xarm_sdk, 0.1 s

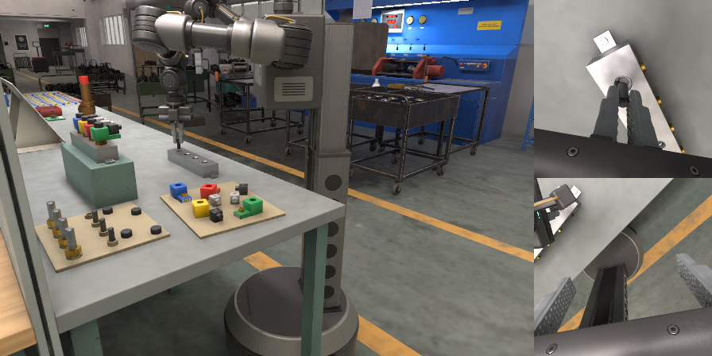R 334 -194 1163, 0 0 -100, 0 -100 0, 110. L 417 -46 931, 0 0 -100, -99 15 0, 11. Base. Camera 269 1306 1253, -12 -94 -33, -99 13 0
right.set_servo_cartesian([334.1, -194.3, 1162.8, -179.8, -0.1, 0.0])
right.set_gripper_position(850)
left.set_servo_cartesian([417.2, -46.1, 930.8, -179.9, 0.2, -98.7])
left.set_gripper_position(81)
base.move(0.0, 0.0, 0.0)

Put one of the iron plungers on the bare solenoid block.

right.set_servo_cartesian([334.4, -193.8, 1162.8, -179.9, -0.1, 0.0])
left.set_servo_cartesian([417.8, -45.4, 919.6, -179.9, 0.2, -98.7])
left.set_gripper_position(2)
